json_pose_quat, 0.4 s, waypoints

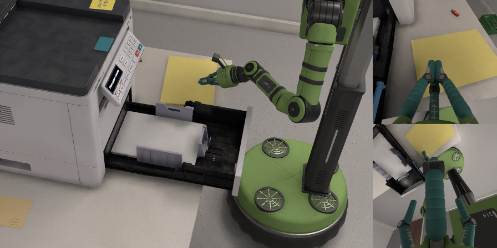R 410 55 1238, 0 0 -100, 0 -100 0, 102. L 449 114 830, 84 -15 -52, 10 -90 43, 2. Camera 242 1684 2195, 11 -69 -71, -98 -20 4
{"right": {"position": [0.410, 0.055, 1.238], "rotation": [0.000, -1.000, 0.000, 0.000], "gripper": 0.102}, "left": {"position": [0.449, 0.114, 0.830], "rotation": [0.170, 0.859, 0.151, 0.458], "gripper": 0.002}}

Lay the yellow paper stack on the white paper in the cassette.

{"left": {"position": [0.448, 0.114, 0.779], "rotation": [0.170, 0.860, 0.151, 0.457], "gripper": 0.000}}
